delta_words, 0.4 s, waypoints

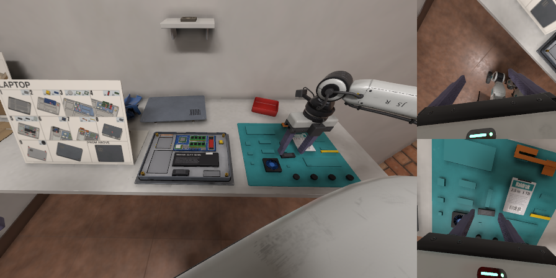R 317 433 345, 0 100 0, 100 0 5, 70. L -412 276 10, 0 100 0, 66 0 75, 128. Base. Head -24 47. Camera 1274, 0 73 68, 100 0 0

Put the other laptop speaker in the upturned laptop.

R down 21 ccw 1 B500500500
